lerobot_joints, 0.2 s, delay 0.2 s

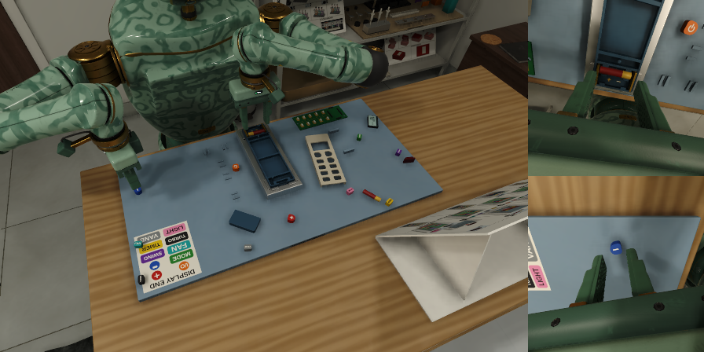R joints 116 62 -74 134 -121 128 -72, 431 -245 864, 0 0 -100, -99 -17 0, 26. L joints 113 24 -67 130 -125 136 53, 391 78 883, 0 0 -100, -6 -100 0, 47. Torso joints 108. Base. Camera 989 -180 1468, -57 27 -78, 42 91 0
{"right_j1.pos": 116.1, "right_j2.pos": 62.4, "right_j3.pos": -74.4, "right_j4.pos": 133.5, "right_j5.pos": -120.8, "right_j6.pos": 128.0, "right_j7.pos": -72.5, "right_grip.pos": 24, "left_j1.pos": 113.0, "left_j2.pos": 24.3, "left_j3.pos": -67.3, "left_j4.pos": 129.7, "left_j5.pos": -125.3, "left_j6.pos": 136.5, "left_j7.pos": 53.0, "left_grip.pos": 43, "t1.pos": 108.4, "forward.pos": 0.0, "left.pos": 0.0, "turn_left.pos": 0.0}

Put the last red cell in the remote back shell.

{"right_j1.pos": 116.1, "right_j2.pos": 62.3, "right_j3.pos": -74.4, "right_j4.pos": 133.5, "right_j5.pos": -120.8, "right_j6.pos": 128.0, "right_j7.pos": -72.5, "right_grip.pos": 24, "left_j1.pos": 117.5, "left_j2.pos": 33.1, "left_j3.pos": -72.9, "left_j4.pos": 122.5, "left_j5.pos": -122.9, "left_j6.pos": 131.8, "left_j7.pos": 28.9, "left_grip.pos": 43, "t1.pos": 108.4, "forward.pos": 0.0, "left.pos": 0.2, "turn_left.pos": 0.0}
